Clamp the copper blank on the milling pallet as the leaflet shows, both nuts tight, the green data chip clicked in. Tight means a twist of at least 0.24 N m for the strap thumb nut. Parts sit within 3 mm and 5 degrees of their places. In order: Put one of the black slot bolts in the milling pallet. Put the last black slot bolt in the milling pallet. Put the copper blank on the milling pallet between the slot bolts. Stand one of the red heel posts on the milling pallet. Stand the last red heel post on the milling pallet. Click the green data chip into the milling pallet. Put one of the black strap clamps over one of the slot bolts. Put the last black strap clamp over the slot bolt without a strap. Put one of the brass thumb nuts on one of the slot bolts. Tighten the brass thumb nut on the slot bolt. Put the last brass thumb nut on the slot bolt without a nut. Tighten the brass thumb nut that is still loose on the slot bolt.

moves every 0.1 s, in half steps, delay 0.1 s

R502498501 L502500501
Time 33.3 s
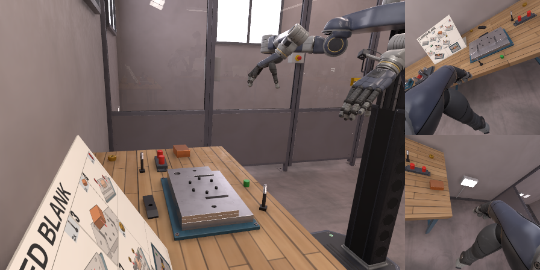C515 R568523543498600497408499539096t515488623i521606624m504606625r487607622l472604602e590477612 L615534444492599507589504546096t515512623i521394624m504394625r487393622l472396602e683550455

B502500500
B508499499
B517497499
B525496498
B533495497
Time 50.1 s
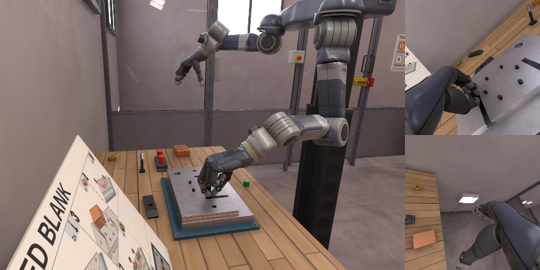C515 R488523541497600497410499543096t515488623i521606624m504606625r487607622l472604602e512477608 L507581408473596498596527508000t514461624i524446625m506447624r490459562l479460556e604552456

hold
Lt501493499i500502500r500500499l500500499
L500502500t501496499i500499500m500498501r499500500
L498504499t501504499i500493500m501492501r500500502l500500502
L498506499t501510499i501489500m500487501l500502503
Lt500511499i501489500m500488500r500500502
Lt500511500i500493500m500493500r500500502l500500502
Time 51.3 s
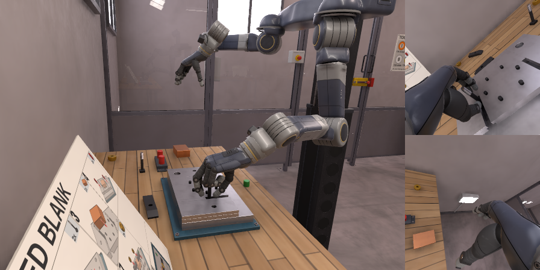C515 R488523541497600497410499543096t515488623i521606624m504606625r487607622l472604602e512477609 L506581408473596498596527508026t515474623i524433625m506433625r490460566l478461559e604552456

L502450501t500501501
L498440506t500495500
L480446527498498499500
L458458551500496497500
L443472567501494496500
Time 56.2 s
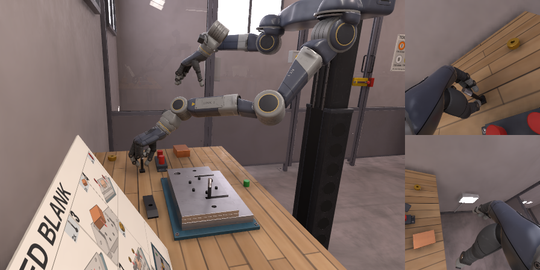C515 R487523541498600497410499543096t515488623i521606624m504606625r487607622l472604602e512477609 L449588474487599495593514535014t515468624i524439625m506439625r490460566l478461559e554534456

Li500505500m500504500
Lt500497500i500505500m500504500
Lt499496500i500505500m500505500
Lt499501500i500505500m500505500
Lt500501500i499500500m500505500
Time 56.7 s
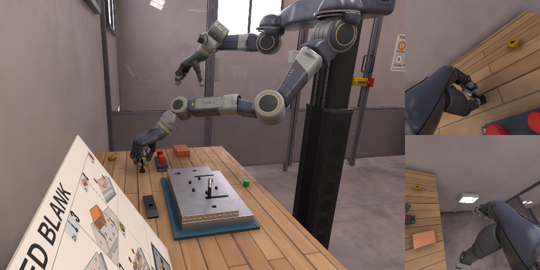C515 R488523541498600497410499543096t515488623i521606624m504606625r487607622l472604602e512477609 L449588474487599495593514535005t515464624i524445626m506444625r490460566l478461559e554534456

Lt501497499i499502499m500500499
Lt501493498i499502499m500499499r500500497l501499499
Ll501499498
Lt500495499m500501500r500500497l501500497
L507488498500502500500r500500497l500500498
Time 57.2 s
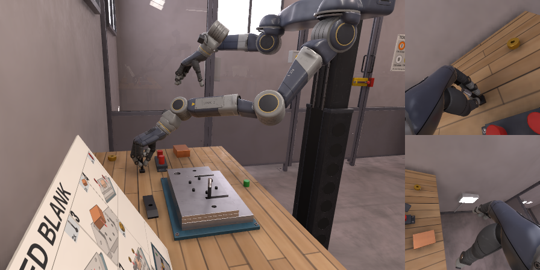C515 R487523541498600497410499543096t515488623i521606624m504606625r487607622l472604602e512477609 L449588474487599495593514535002t515463624i524446626m506445625r490460564l479460558e554534456

L515472493l500500498
L532460486500504500500r499499498l500499499
L557454477500508500500
L576452467500512500500
L587450462500512500500
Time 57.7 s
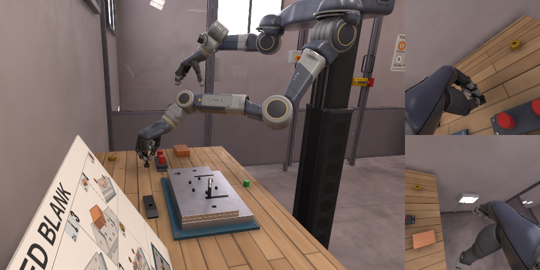C515 R487523541498600497410499543096t515488623i521606624m504606625r487607622l472604602e512477609 L458580470487599496594514530002t515463624i524446626m506446625r490459561l479460555e566541450

L591456460500512500500
L597464459500514497500
L600476459500514497500e588530508
L601486457500514497500
L601494457500514497500
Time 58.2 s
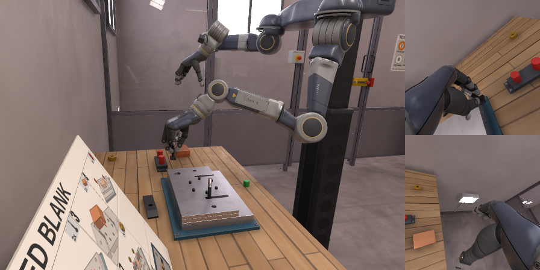C515 R488523541498600497410499543096t515488623i521606624m504606625r487607622l472604602e512477609 L481570460486599497597514520002t515463624i524446626m506446625r490459561l479460555e586549450

L601500457498512499500
L601506457498512499500
L600514459501514498500
L586528464501512498500
L562542473500508497500
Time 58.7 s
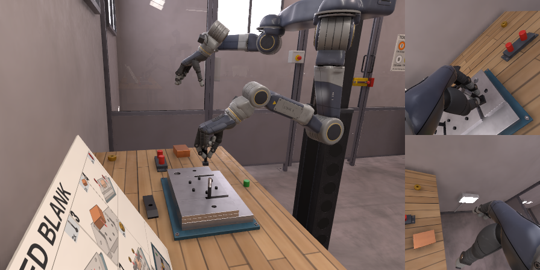C515 R488523541498600497410499543096t515488623i521606624m504606625r487607622l472604602e512477609 L510571448487599499599514507002t515463624i524446626m506446625r490459561l479460555e609552479

L536546484
L518540493500502500500
L507526498500502500500
hold
hold
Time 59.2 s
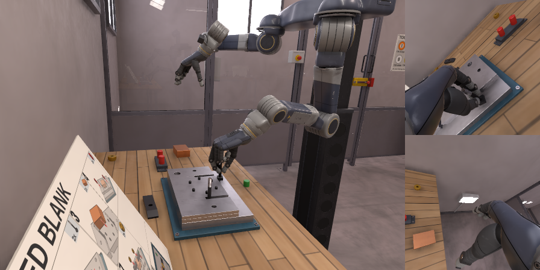C515 R487523541498600497410499543096t515488623i521606624m504606625r487607622l472604602e512477609 L516581445487599499599513503002t515463624i524446626m506446625r490459561l479460555e611551486

L500500500499498504500
L498500499498496509500
L498502499499494512500
L498502499501494513500
L500502497500498510500
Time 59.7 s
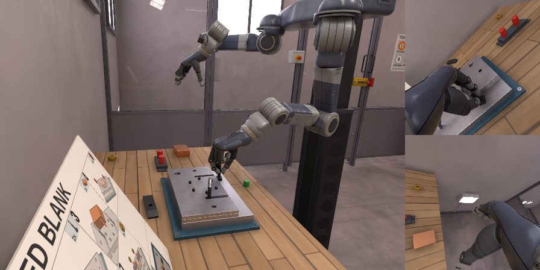C515 R488523541498600497410499543096t515488623i521606624m504606625r487607622l472604602e512477609 L516581445482598498598518506002t515463624i524446626m506446625r490459561l479460555e612550489

L500502497498500509500
L497502498500500507500
L498502499501500506500
L500502497
L500502497499498502500
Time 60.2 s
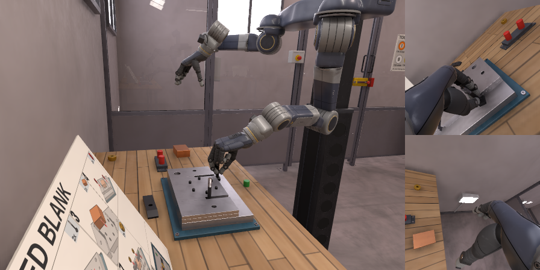C515 R488523541498600497410499543096t515488623i521606624m504606625r487607622l472604602e512477608 L514581444474597497596526507002t515463624i524446626m506446625r490459561l479460555e613549492

hold
L500502500500496500500
Lt501497499m500502499
L500502500500496500500
L500502500500496500500
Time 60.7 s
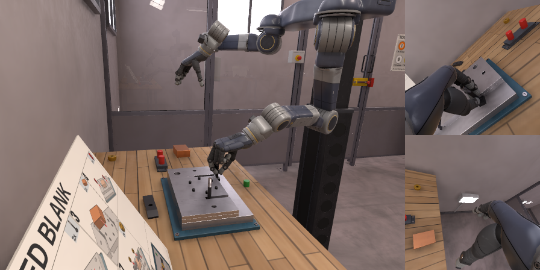C515 R488523541497600497410499543096t515488623i521606624m504606625r487607622l472604602e512477608 L514581444474596496596526509002t515463624i524446626m506446625r490459561l479460555e613549492

L500502500500496500500
L500502500500496500500
L500502500500496500500
L500502500500494500500
L500502500500492500500
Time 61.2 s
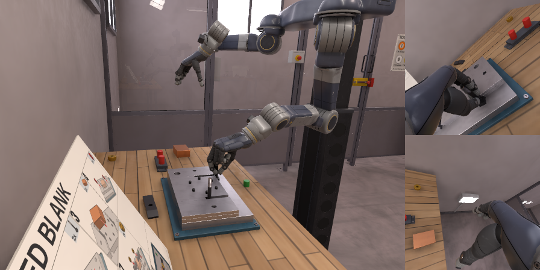C515 R488523541497600497410499543096t515488623i521606624m504606625r487607622l472604602e512477608 L514581444474596495596527513002t515463624i524446626m507446625r490459561l479460555e613549493

L502502501500490500500
L500502500500490500500
L499502502501490498500
L500502503501488498500
L502502501500488500500e497494518
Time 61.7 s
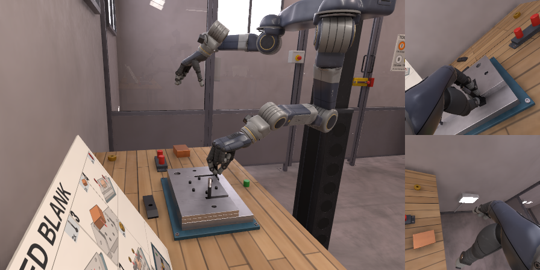C515 R488523541497600497410499543096t515488623i521606624m504606625r487607622l472604602e512477608 L513581444475596493594526521002t515463624i524446626m507446625r490459561l479460555e613548495

L499502502500490500500
L497502500500492500500
L497502500500494500500
L498502499500496500500
hold
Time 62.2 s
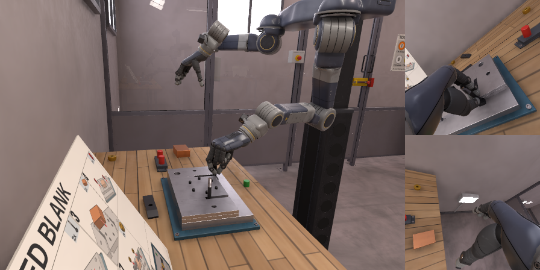C515 R488523541497600497410499543096t515488623i521606624m504606625r487607622l472604602e512477608 L512581444475596491592526529002t515463624i524446626m507446625r490459561l479460555e613547498

hold
L497502498
L492504497
L490504497
L491502498
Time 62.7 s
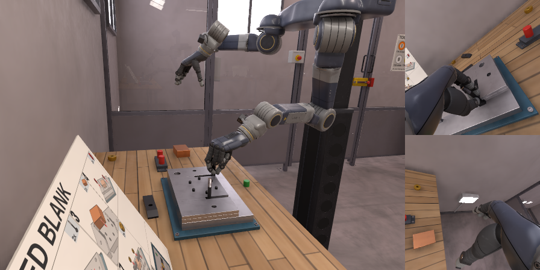C515 R488523541497600497410499543096t515488623i521606624m504606625r487607622l472604602e512477608 L511582444475596491592526530002t515463624i524446626m507446625r490459561l479460555e612548496

L494502498
L498502499
hold
hold
L491502498
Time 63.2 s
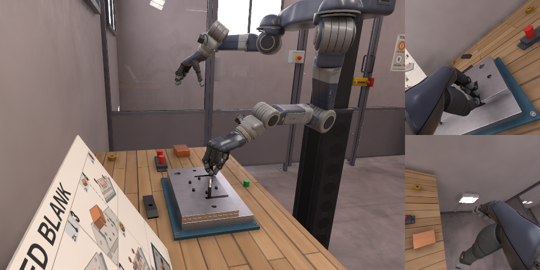C515 R488523541498600497410499543096t515488623i521606624m504606625r487607622l472604602e512477608 L510582444475596491592526530002t515463624i524446626m507446625r490459561l479460555e612548495

L479502495
L473502493
L469502492
L469502492
L472500491
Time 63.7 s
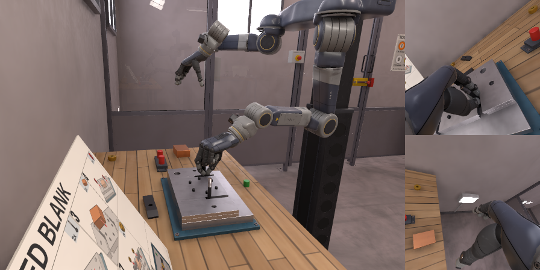C515 R488523541497600497410499543096t515488623i521606624m504606625r487607622l472604602e512477608 L502582442475596491592526530002t515463624i524446626m507446625r490459561l479460555e609552484

L478500493
L485502497
hold
hold
L500502500
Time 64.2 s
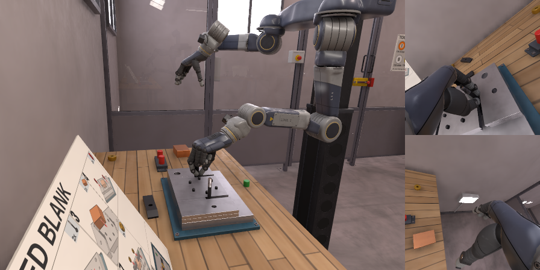C515 R488523541497600497410499543096t515488623i521606624m504606625r487607622l472604602e512477609 L498582441475597491592526530002t515463624i524447626m506446625r490459561l479460555e608553477

hold
hold
L501500498
hold
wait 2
R493494517496500502500e515484526
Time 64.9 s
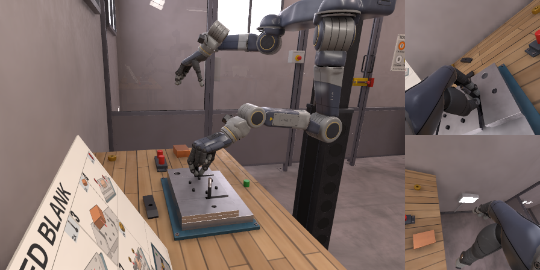C515 R488523541498600497410499543096t515488623i521606624m504606625r487607622l472604602e512477608 L498581441476597491592526530002t515463624i524447626m506446625r490459561l479460555e608553476

R481490536489498505500e536474556 L502502501t501499500i500501500m500501500e500500500
R469488556482498507500e558492583 Lt500501500i500499500m500499500
R461490570478498509500e576518593 Lt500502500i500498500m500498500
R456506580475498511500e592542595 Lt500503500i500496500m500496500e498500496
R454524580473498513500e605560587 L501496498t500504500i500495500m500495500
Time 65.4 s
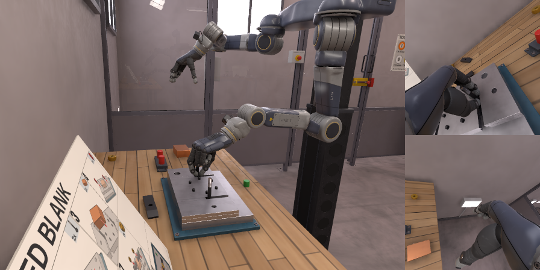C515 R479521553492598483409500541096t515488623i521606624m504606625r487607622l472604602e524476625 L498582441476597491592526530005t514465624i524445626m506445625r490459561l479460555e608553477

R460552572472498514500e606578565 L503478500t500511500i500487500m500488500r500500502l500500501
R468574561472496514500e606586548 L503460500t500518500i500484500m500482501l500501502
R473586550472496511500e597590527 L500446503t501523500i500478500m500476501r500500502l500501503
R478590543472498511500e587584510 L499440512503500500500t501524500i500475500m500476500r500500502
R480588537475498511500 L494450542507500498500t500515500m500483500r500500502
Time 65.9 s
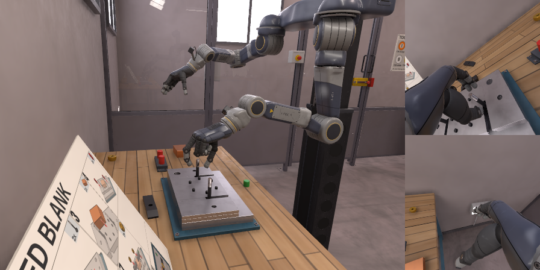C515 R469539570483589457408500538096t515488623i521606624m504606625r487607622l472604602e552496641 L498573442475596491592526530050t515487625i524423626m507421626r490459563l478461558e607553473

R484580533478498509500 L486464574511500495500m500491499r500500502l501500501
R487566528482500507500 L481478590514500495500
R490548520488500506500 L479486596514502495500r500501501
R496524509493500502500 L479494599515502493500l500500501
L481496600516502495500
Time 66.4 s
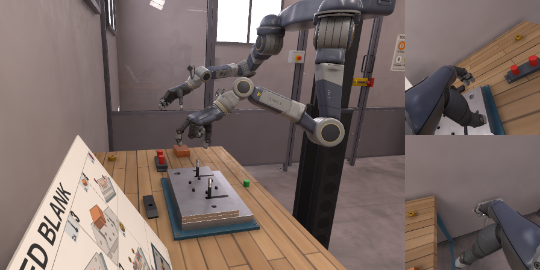C515 R464556577477579443407500537096t515488623i521606624m504606625r487607622l472604602e566510640 L493565467480598503593518532075t515498625i524409626m507408625r490460566l479461559e597551454

R503500500 L481502600516502495500e436482465
L481506600514502495500e433482476
L481514597514502495500e434484491
L482520596516502495500e440484503
L481528593516502495500e446484513
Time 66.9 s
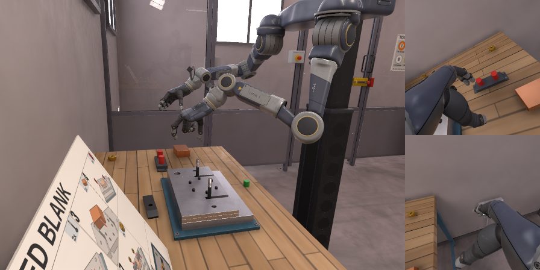C515 R464556577477579443407501537096t515488623i521606624m504606625r487607622l472604602e567510640 L488568493485598515594509532075t515498625i524409626m507408625r490460566l479461560e583548450

L481534590515504496500e450486518
L484538583512504497500e457488521
L487538572512502497500e465490521
L491532556511502498500
L494522535508502499500
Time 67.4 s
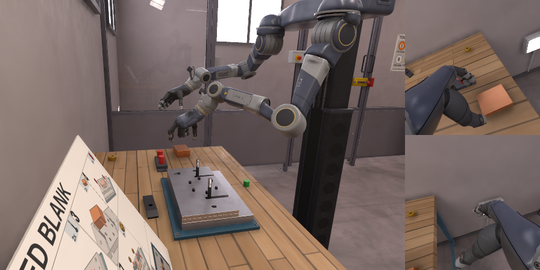C515 R464556578477579443407501537096t515488623i521606624m504606625r487607622l472604602e567510640 L483578516490596527595501530075t515498625i524409626m507408625r490460566l479461560e570544455

L497510518
hold
hold
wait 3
R505496496
hold
